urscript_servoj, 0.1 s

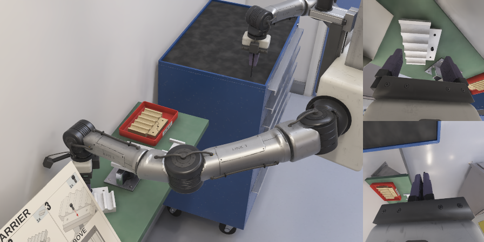R joints 95 48 -87 122 -83 94 -32, 430 -190 214, -1 1 -100, -96 -27 0, 4. L joints 74 52 -70 51 78 -90 36, 610 556 93, 0 0 -100, 62 -79 0, 87. Torso joints 357. Base. Camera -226 1374 1205, 41 -68 -61, -84 -54 3
servoj([1.6592, 0.8463, -1.5167, 2.1292, -1.4507, 1.6368, -0.5567]) # right
rq_move(243) # right
servoj([1.2941, 0.9078, -1.2288, 0.8919, 1.3678, -1.5622, 0.6223]) # left
rq_move(20) # left
set_torso([0.357])
set_base([0.000, 0.000, 0.0000])

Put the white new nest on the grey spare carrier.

rq_move(255) # right
servoj([1.2688, 0.9017, -1.2183, 0.8094, 1.3590, -1.5263, 0.6539]) # left
set_base([0.000, 0.000, -0.0004])
